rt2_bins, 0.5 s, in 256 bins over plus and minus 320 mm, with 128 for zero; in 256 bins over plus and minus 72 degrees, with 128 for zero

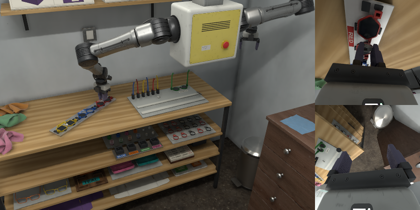R 241 -520 306, 0 0 -100, -57 -82 0, 94. L 417 445 52, 0 0 -100, -84 -55 0, 20. Base. Camera -1198 810 959, 78 -36 -51, -42 -91 0

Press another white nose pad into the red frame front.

0 128 128 128 128 128 128 0 128 127 125 129 128 129 212 128 128 128
